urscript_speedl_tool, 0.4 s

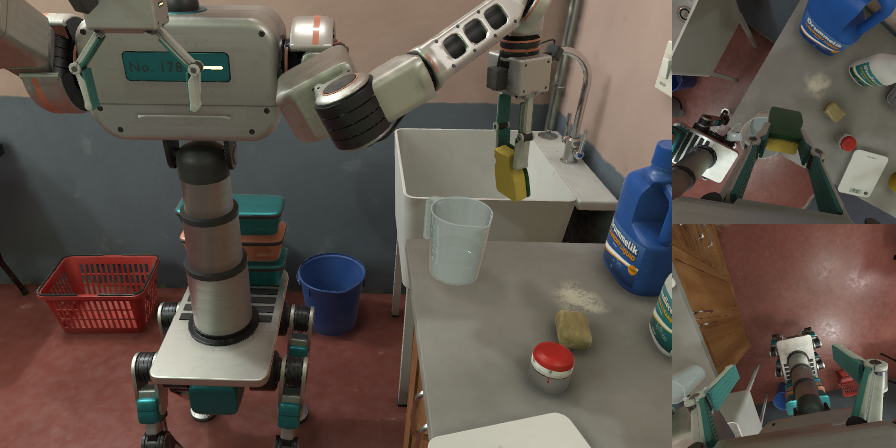R -288 266 799, 0 100 0, -100 0 4, 144. L 321 390 927, 8 100 -4, 32 -6 -95, 44. Camera 661, 0 50 86, 100 0 0

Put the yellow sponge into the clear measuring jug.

speedl(in_tool([0.000, 0.000, 0.000, 0.00, 0.00, 0.00]), a=5) # right
rq_move(0) # right
speedl(in_tool([-0.077, -0.048, 0.024, 0.04, -0.47, 0.04]), a=5) # left
rq_move(181) # left
